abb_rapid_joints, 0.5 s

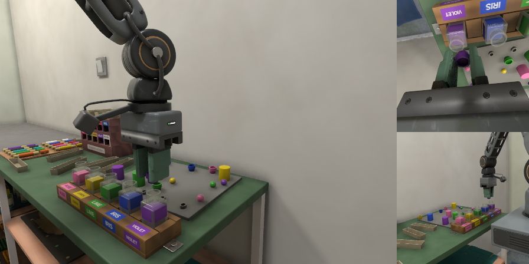R joints 21 14 128 1 38 -23, 384 -125 117, 0 1 -100, -2 100 1, 22. Torso joints 509. Base. Camera 143 -418 250, 77 61 -18, 62 -78 -1
MoveAbsJ [21.4,14.2,127.8,1.0,38.1,-23.4], vmax, fine, tool0;
g_MoveTo 22.3;
Set_torso [509.1];
Set_base [0.0,0.0,0.0];

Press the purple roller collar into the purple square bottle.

MoveAbsJ [23.0,14.5,128.8,0.5,37.0,-24.7], vmax, fine, tool0;
g_MoveTo 0.0;
